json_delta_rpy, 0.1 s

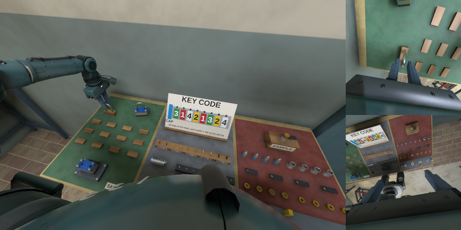R 337 -245 1371, 0 0 -100, 0 -100 0, 110. L 517 474 936, 1 0 -100, -100 1 -1, 21. Base. Head 14 48. Camera 106 19 1410, 65 16 -74, 24 -97 0

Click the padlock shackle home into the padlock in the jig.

{"left": {"position": {"x": 0.0, "y": -0.1, "z": -1.6}}}
